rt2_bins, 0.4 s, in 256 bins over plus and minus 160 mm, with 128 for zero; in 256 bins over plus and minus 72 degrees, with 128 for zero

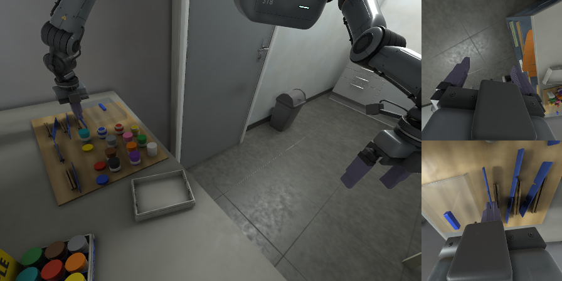R 177 -743 41, 0 0 -100, 62 -78 0, 1. L 637 75 235, 0 0 -100, 0 -100 0, 94. Base. Camera 876 -345 527, -76 16 -63, 9 99 14

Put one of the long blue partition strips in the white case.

0 155 158 161 128 128 140 255 128 128 128 128 128 128 0 128 128 128
